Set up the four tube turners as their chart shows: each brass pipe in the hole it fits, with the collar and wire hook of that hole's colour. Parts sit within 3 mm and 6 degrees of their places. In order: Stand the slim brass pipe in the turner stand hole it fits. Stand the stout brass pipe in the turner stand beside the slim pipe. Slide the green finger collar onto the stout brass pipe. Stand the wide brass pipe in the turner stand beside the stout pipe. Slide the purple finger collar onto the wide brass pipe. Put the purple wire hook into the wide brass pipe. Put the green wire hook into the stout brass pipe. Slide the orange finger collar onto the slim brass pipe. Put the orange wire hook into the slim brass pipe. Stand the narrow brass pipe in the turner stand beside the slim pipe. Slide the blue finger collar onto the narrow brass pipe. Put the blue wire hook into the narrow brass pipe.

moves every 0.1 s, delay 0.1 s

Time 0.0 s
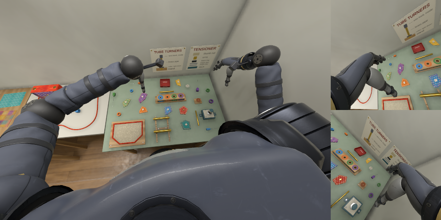C565 R575616357500600500467500594096t515488623i521606624m504606625r487607622l472604602e604609270 L467615347500600500533500406096t515512623i521394624m504394625r487393622l472396602e404579285

hold
B498500504
B494500514
B488500528
R499499498 L499499498 B482499542
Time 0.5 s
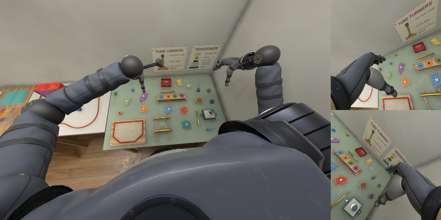C565 R575616357500600500467500594096t515488623i521606624m504606625r487607622l472604602e604609269 L467616347500600500533500406096t515512623i521394624m504394625r487393622l472396602e404579286

R498498498 L498499497 B476499554
R498498498 B472498562
L499499497 B470498569
R500500499 B468498573
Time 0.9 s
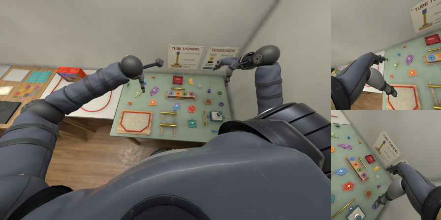C565 R575616357500600500467500594096t515488623i521606624m504606625r487607622l472604602e605609269 L466615347500600500533500406096t515512623i521394624m504394625r487393622l472396602e406579289

B467498573
R500500500 B468498573
B470498569
B473498562
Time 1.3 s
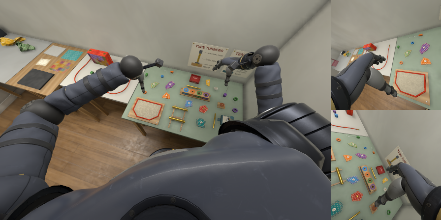C565 R575616357500600500467500594096t515488623i521606624m504606625r487607622l472604602e605609269 L466615347500600500533500406096t515512623i521394624m504394625r487393622l472396602e405579289

B476499552
R502501501 B481499540
L502500502 B487499528
R502501501 B494499515
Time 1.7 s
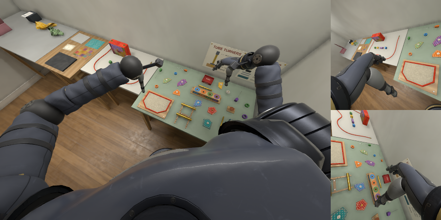C565 R575615357500600500467500594096t515488623i521606624m504606625r487607622l472604602e605609271 L466615347500600500533500406096t515512623i521394624m504394625r487393622l472396602e404579287

R501501501 L502501503 B504500504
B518500499
B533500500
B546500501
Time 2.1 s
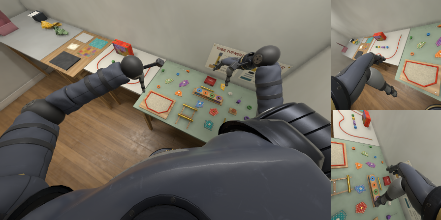C565 R575615358500600501467499594096t515488623i521606624m504606625r487607622l472604602e604609270 L467615348500600501533501406096t515512623i521394624m504394625r487393622l472396602e404580286

B553500502
L497502504 B555500502
L499500500 B551500502
B541500501
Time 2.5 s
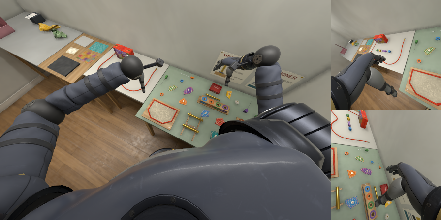C565 R576616357500600500467500594096t515488623i521606624m504606625r487607622l472604602e606609266 L467616347500600500533500406096t515512623i521394624m504394625r487393622l472396602e406579281

B526500501
B510500499
B501500491
B498500477
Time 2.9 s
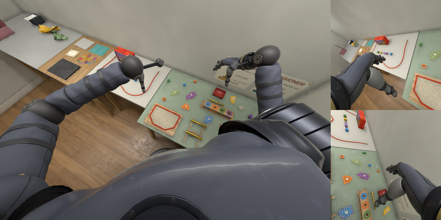C565 R576616356500600499467501594096t515488623i521606624m504606625r487607622l472604602e604608269 L467616347500600499533499406096t515512623i521394624m504394625r487393622l472396602e405579284

R502499497 B499500461
R502501501 L502501502 B500500449
R502502503 B501500439
B500500432
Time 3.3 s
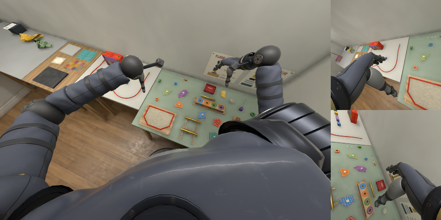C565 R576616357500600500467500594096t515488623i521606624m504606625r487607622l472604602e603609272 L467615347500600500533500406096t515512623i521394624m504394625r487393622l472396602e403579283

L501499499 B500500427
R501498496 B500500426
B500500428
B500500433
